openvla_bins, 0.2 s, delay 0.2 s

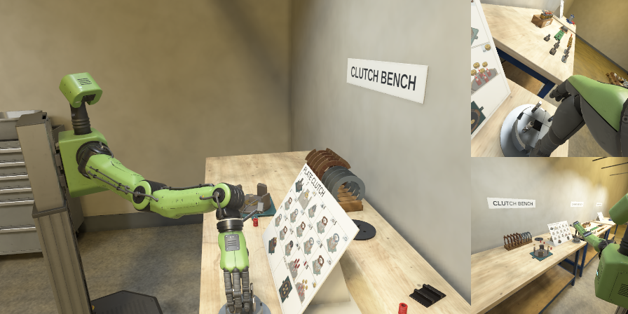R 17 316 812, 9 95 30, 3 30 -95, 96, tips 15 -12 123, 21 104 125, 4 106 125, -12 107 122. Base. Camera 646, -5 -95 -32

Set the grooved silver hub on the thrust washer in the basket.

129 137 131 128 130 129 255 128 128 128 128 128 128 128 128 128 128 128 128 128 128 128
